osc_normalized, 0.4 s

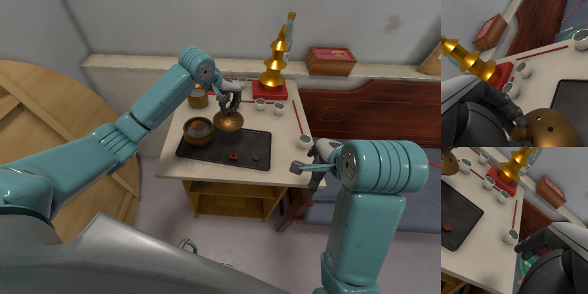R 398 -102 191, 0 0 -100, 100 0 0, 96, tips 15 -12 123, 21 106 124, 4 106 125. L 574 170 162, 1 0 -100, -91 42 -1, 15, tips 15 -30 124, 24 -60 125, 6 -61 125. Base. Camera 105 26 588, 57 22 -79, 35 -94 0

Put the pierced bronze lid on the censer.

[0.000, 0.000, 0.000, 0.000, 0.000, 0.000, -1.00, 0.000, 0.000, 0.000, 0.000, 0.000, 0.000, 0.000, 0.000, 0.000, -0.187, 0.446, 0.071, 0.000, 0.000, 0.000, 0.99, 0.000, 0.000, 0.000, 0.000, 0.000, 0.000, 0.000, 0.000, 0.000, 0.000, 0.000, 0.000]
